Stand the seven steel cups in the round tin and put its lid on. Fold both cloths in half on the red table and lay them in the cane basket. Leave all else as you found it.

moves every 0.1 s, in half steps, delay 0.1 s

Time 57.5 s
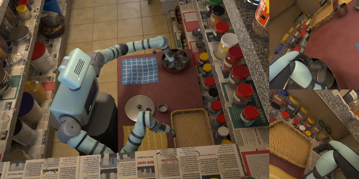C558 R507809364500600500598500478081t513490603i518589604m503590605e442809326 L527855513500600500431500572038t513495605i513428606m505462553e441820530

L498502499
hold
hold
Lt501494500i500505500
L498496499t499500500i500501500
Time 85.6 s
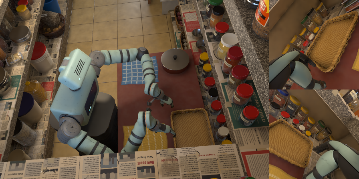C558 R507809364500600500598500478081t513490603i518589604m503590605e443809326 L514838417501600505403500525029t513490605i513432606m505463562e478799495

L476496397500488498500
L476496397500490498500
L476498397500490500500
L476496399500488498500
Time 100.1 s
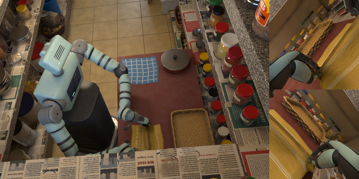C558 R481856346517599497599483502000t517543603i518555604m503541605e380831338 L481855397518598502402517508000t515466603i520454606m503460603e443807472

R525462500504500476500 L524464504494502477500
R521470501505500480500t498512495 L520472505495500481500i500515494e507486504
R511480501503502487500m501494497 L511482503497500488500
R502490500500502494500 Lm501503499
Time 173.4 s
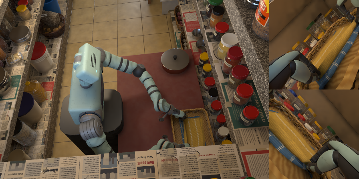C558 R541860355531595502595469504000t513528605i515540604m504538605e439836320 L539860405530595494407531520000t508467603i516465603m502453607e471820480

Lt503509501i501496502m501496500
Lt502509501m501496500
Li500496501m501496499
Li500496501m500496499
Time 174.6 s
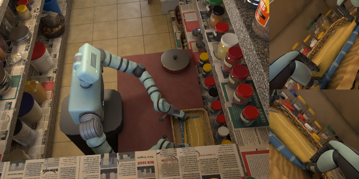C558 R541860355531595502595469504000t513528605i515541605m504540605e439836320 L539860405530595494407531520020t510478605i517452606m504438605e471820480

Rt498494500i501504501m500504500 Li501496500m500494500
Rt499497500i501504501m500504500 Li500496500m500494500
Ri501504501m500504500 Li500496500m500494500
Ri501504501m500504500 Li500496500
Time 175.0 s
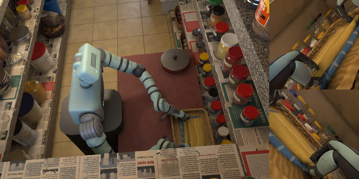C558 R541860355531595502595469504010t511522605i517545606m504544605e439836320 L539860405530595494407531520026t510478605i517448606m503431605e471820480

Ri500504501m500504500 Li500496500
Ri500504501m500504500 Li500496500
Ri500504501m500504500 Li500496500
Ri500504501m500504500 Li500496500
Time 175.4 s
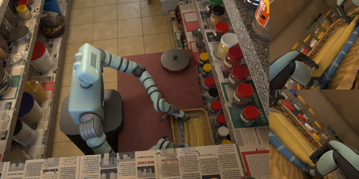C558 R541860355531595502595469504015t511522604i517550607m504549605e439836320 L539860405530595494407531520030t510478605i517443606m503428605e471820480

Ri500504500m500504499 Li500496500
Ri500504501m500504500
Ri500504500m500505500
Ri500504500m500506501
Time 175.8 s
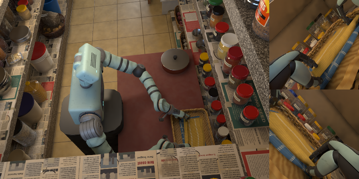C558 R541860355531595502595469504020t511522604i517555608m504554604e439836320 L539860405530595494407531520032t510478605i518439606m503428605e471820480

Rt502503500i501501499m500501501 Lt503505500i500500499m500506500
R486484502t502498500i501503497m499503500e499494490 L486484503t503510500i500494499m500505500
R471468501t502492500i501508498m500507500 L473468507t502515500i500488499m500499500
R471444501t501485500i500514498m500513500 L470444506t501518500i500484500m500490500
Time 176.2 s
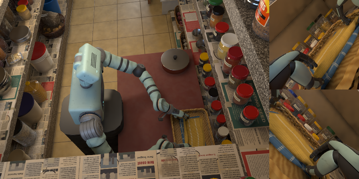C558 R539858355531595502595469504023t512522604i518557606m504558605e439836319 L537858406530595494407531520037t512484605i518436606m503432605e471820481

R480420501t500482500i500517499m500516500 L477422500t500516500i500486500m500488500e510484508
R473414501t500482500i500517500m500517500 L472416497i500491500e511482501
R458420498 L460420496500500500500e504492499
R444430498m500507500 L443430496e497502497
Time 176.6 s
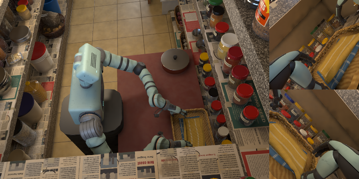C558 R533842355532595502595468504061t512503605i518577606m504576605e438832315 L531842405530595493407531521068t512501605i518420606m503421606e472818484

R434436499 L433438497e494510493
R439448497 L440450499m500499500e493512489
R454464499 L454464499e495510487
R473478501 L473478499
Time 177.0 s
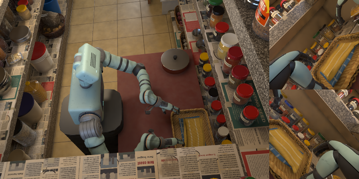C558 R520830354532595502595468504070t512498605i518581606m504580605e434828309 L518830405530595493407531521070t512502605i518420606m503420606e471820483

hold
hold
hold
L497496503
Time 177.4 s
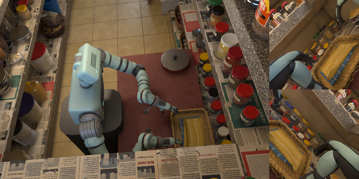C558 R519829354531595502595469504070t512498605i518581606m504580605e433827308 L516829404530595493407531521070t512502605i518420606m503419606e470821481

hold
R497496503
hold
hold
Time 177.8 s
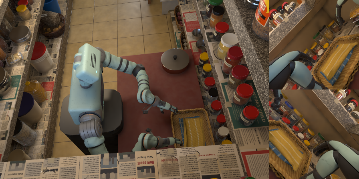C558 R518829354531595502595469504070t512498605i518581606m504580605e433827308 L516829404530595494407531521070t512502605i518420606m503419606e470821481

hold
hold
hold
hold
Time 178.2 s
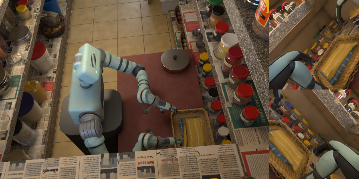C558 R518829354531595502595469504070t512498605i518581606m504580605e433827308 L516829404530595494407531521070t512502605i518420606m503419606e470821481

done
